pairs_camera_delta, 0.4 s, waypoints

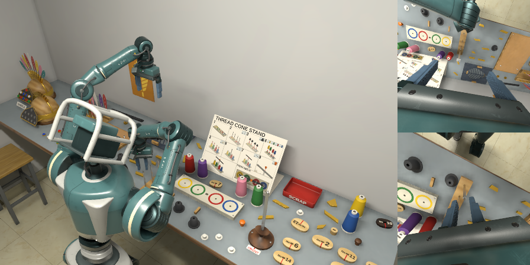R -268 165 1559, 3 81 58, -100 4 0, 25. L -219 -182 1437, 2 82 58, -81 -33 49, 110. Base. Camera 1204, -2 -82 -58

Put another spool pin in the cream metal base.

R: position x=+0 y=+37 z=+26 rotation rx=+0.1 ry=+0.0 rz=+0.0 | L: position x=+0 y=+0 z=+0
